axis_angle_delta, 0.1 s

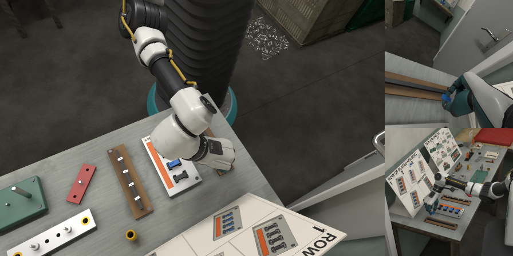R 499 -389 47, 3 5 -100, 53 85 6, 2, tips 15 34 125, 16 58 125, 6 44 68, -10 40 60, -21 40 54. Base. Camera 625 -629 684, -33 35 -88, 62 78 8

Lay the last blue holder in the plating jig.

position: -1.0 -3.4 0.7; rotation: 0.00 0.00 -1.00 24.5; gripper: 0.0; thumb: 0.1 0.8 -0.2; index: 0.1 -0.7 -0.2; middle: 0.0 0.0 -0.2; ring: 0.0 0.1 -0.1; little: 0.0 0.1 -0.2
